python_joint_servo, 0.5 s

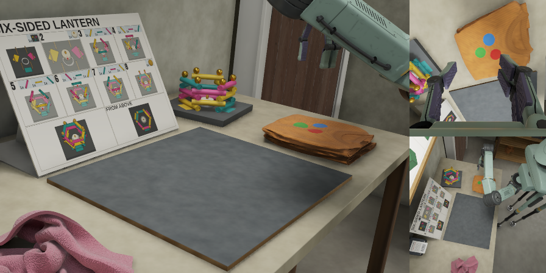R joints -40 114 61 126 54 97 28, 492 -175 200, 1 0 -100, -84 54 -1, 70. Torso joints 599. Base. Camera 312 1091 415, 31 -89 -33, -93 -36 8
arm.servo_j([-0.695, 1.998, 1.058, 2.197, 0.936, 1.690, 0.491])
arm.gripper.move(0.070)
torso.move(0.599)
base.move(0.000, 0.000, 0.000)

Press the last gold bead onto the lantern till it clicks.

arm.servo_j([-0.696, 1.995, 1.055, 2.200, 0.929, 1.692, 0.492])
